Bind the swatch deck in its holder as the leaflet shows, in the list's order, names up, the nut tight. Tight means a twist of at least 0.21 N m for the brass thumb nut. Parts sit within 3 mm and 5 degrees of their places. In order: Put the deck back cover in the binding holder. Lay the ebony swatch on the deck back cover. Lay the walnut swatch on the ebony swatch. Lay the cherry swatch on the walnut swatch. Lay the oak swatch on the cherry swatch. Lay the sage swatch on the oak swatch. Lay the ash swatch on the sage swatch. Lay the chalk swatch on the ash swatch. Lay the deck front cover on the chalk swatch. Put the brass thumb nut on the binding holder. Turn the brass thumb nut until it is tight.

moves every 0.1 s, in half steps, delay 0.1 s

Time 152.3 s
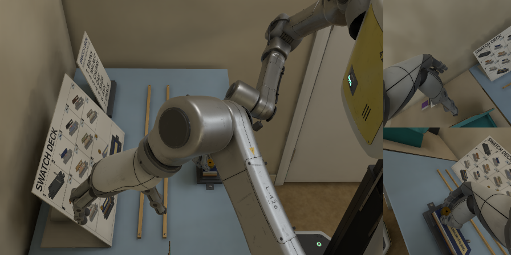C546 R523753452502600499408501461020t516532634i526568636m507569635r488547560e589705539 L478650346500600500600500503104t509510633i525388635m506387635r489387631e555644288

R502498500503604504500t500512497e569590370
R502498500503580504500t500506499i499496499m500497499
R502498502503538504500t500501500i501500500m500501500
R502498502502510502500t500500499i501501500
Rt500500499i500501500m500501500
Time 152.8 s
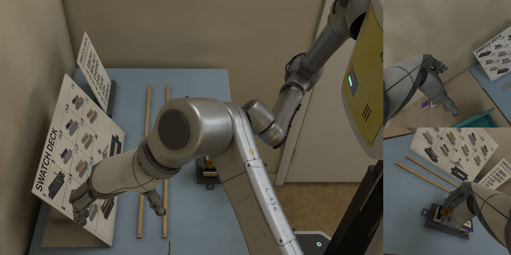C546 R523753452500600500401500515023t515530634i527569636m507570635r488547560e599718520 L478650345500600500600500503104t509510633i525388635m506387635r489387631e555644289

Rt500499500i500501500m500501500
Rt500499500i500502500m500502500
Rt499495500i500506499m500505500r500499501
Ri499507499r500498505
Rt499497500i499505500r501497507
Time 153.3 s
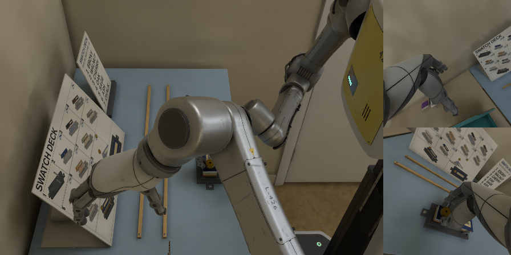C546 R523753452500600500401500515032t515526634i526574635m507574635r488546562e599718519 L478650346500600500600500503104t509510633i525388635m506387635r489387631e555644288

Rr501497507
R502498502500474500500m500501500r500499506
R502498502500432500500i500499500r500500504e459450590
R501498504500404500500
R501498506500396500500e419400619
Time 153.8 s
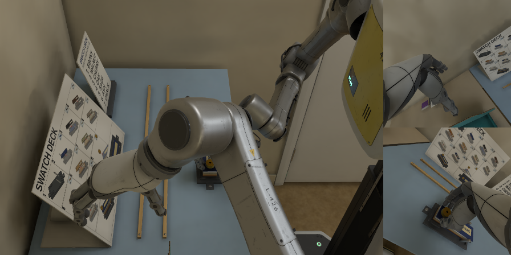C546 R523754452500600502403500474034t514525634i526576636m507576635r489544571e592709534 L478650346500600500600500503104t509510633i525388635m506387635r489387631e555644288

R501498506498394498500
R501496504497394496500
R502496502497396496500
R502496500497396496500
R500496502495400497500
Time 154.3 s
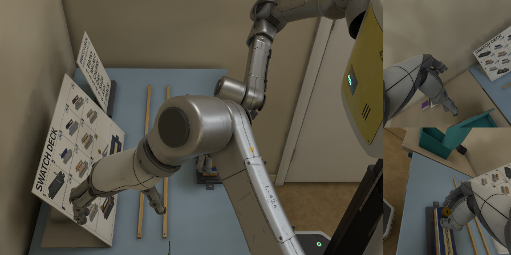C546 R523754452499600502466502406034t514525634i526576636m507576635r489544571e562678552 L478650346500600500600500503104t509510633i525388635m506387635r489387631e555644288

R499494504497410496500
R497494505499416496500
R497496505500422498500
R497496505502426498500e417432421
R502494500502420498500
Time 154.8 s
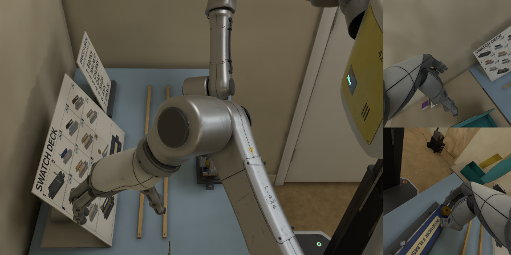C546 R521754453498600501540501408035t514525634i526577636m507576635r489544571e531647538 L478650346500600500600500503104t509510633i525388635m506387635r489387631e555643288

R506494499501408496500
R504494499501398496500
R504496497502394498500
R504498497502394498500e461510403
R502498498504394499500
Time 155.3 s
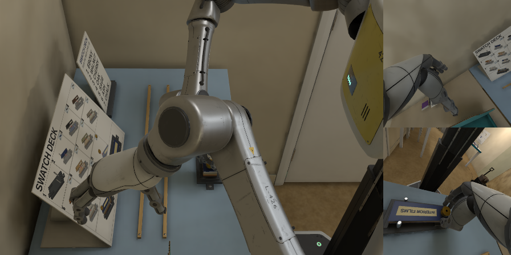C546 R522753452499600499597500475034t514525634i526576636m507576635r489544571e521650520 L478650346500600500600500503104t509510633i525388635m506387635r489387631e555643288

R502498498504394499500t500502500i500497500m500497500
R504498499502396500500t501504500i500494500m500495500e474496407
R502498502502412500500
R502498502502450502500t500503501i500495500m500495500
R502500502502498502500t500503501i500499500
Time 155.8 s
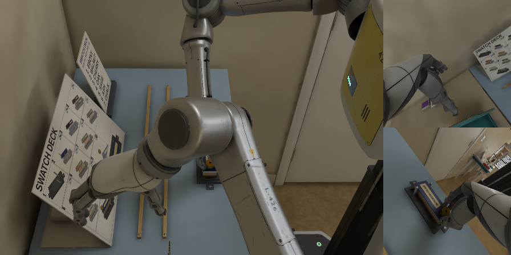C546 R522753452500600500586500550025t515529634i526570636m507570635r489544571e515649502 L478650345500600500600500503104t509510633i525388635m506387635r489387631e555644288

R501500504502552500500t500503500m500497500
R501500504500588500500t500502499i499497499m500499499e516508560
R501500504500602500500t500506498i499494499m500497499r500500499
R501498504498604500500t501511497i499492498m500494497r500500497
R503498504498606500500t501513496i499492498m500492497e534500592
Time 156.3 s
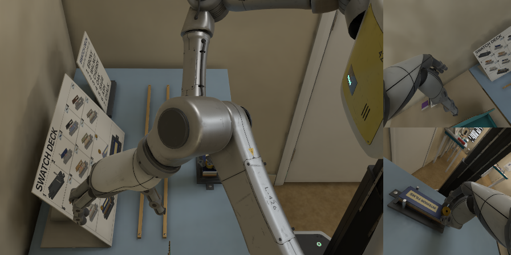C546 R522754452500600501598500481021t515532634i526568636m507569635r489544570e520651517 L478650346500600500600500503104t509510633i525388635m506387635r489387631e555643288

R502498502498606502500t501513497r500500497
R502498502498606502500t501513497r500500497e536488581
R501498504498600500500t501512497r500500497
R501498504496590501500t501512497r500500497
R503500504496582503500t500512497r500501497e543510560
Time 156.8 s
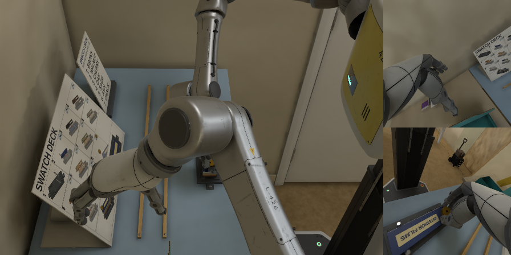C546 R522754452500600502545501411020t516532634i526568635m507569635r489544565e530648537 L478650346500600500600500503104t509510633i525388635m506387635r489387631e555643288

R506500501496578503500t500512497r500501497e580564577
R506498501496580501500t500512497r500501497
R504498501496582503500t501513496r500501498
R504500501499590504500t501513496
R504500499499600504500t500513496r500502499
